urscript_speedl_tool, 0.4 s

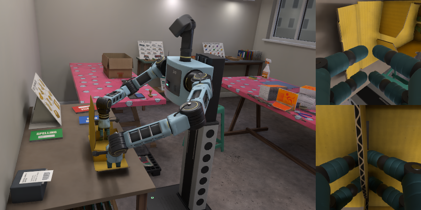R -275 714 1345, -1 100 0, 35 0 -94, 0, tips 19 -9 128, 19 4 127, -19 4 127, -19 -8 128. L -167 630 998, -21 72 66, -22 -69 69, 4, tips 19 12 129, 19 -8 127, -19 -9 127, -19 8 127. Base. Camera 729, 2 34 94, 100 -6 0

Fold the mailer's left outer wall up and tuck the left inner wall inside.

speedl(in_tool([-0.001, 0.000, 0.001, 0.00, 0.00, 0.00]), a=5) # right
rq_move(255) # right
set_thumb([0.000, 0.000, 0.000]) # right
set_index([0.000, 0.000, 0.000]) # right
set_middle([0.000, 0.000, 0.000]) # right
set_ring([0.000, 0.000, 0.000]) # right
speedl(in_tool([-0.001, -0.014, 0.001, -0.01, 0.00, 0.00]), a=5) # left
rq_move(206) # left
set_thumb([0.000, 0.000, -0.003]) # left
set_index([0.000, 0.000, 0.000]) # left
set_middle([0.000, 0.000, 0.000]) # left
set_ring([0.000, 0.000, 0.000]) # left
set_base([0.000, 0.000, 0.000])
